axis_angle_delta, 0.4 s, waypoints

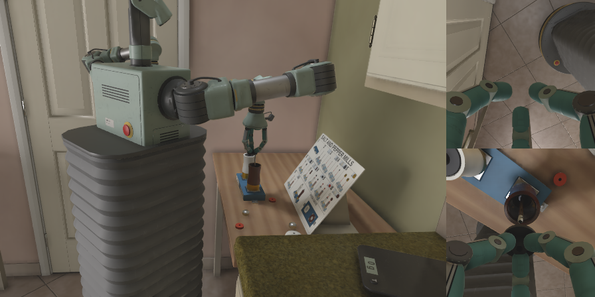R 415 -154 208, 1 2 -100, -61 -79 -3, 11, tips 0 -14 146, 11 6 146, -11 6 145. L 297 330 327, 0 0 -100, 4 -100 0, 21, tips 0 18 146, 16 -9 146, -16 -9 146. Base. Camera -535 -836 605, 71 62 -33, 67 -74 4

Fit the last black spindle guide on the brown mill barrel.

right position: 0.7 -0.1 -0.1; gripper: 0.0; thumb: 0.0 0.8 -0.4; index: -0.8 -0.6 -0.5; middle: 0.9 -0.5 -0.5
left position: 0.0 0.0 0.0; rotation: 1.00 0.07 -0.07 0.1; gripper: 2.1; thumb: 0.0 0.0 0.0; index: 0.0 0.0 0.0; middle: 0.0 0.0 0.0
base: 0.0 0.0 0.0
